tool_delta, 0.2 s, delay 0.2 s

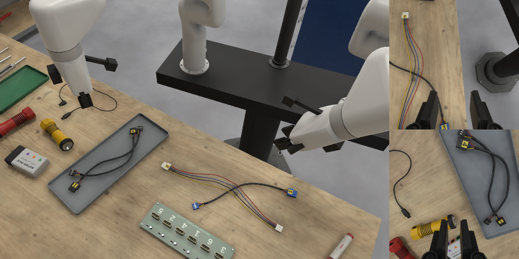R -301 599 597, 0 100 0, 42 0 -91, 14. L 228 604 464, -48 80 36, 59 0 80, 38. Camera 785, 0 78 63, 100 0 0

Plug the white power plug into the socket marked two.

R502474481500500500500 L541448578503513498500
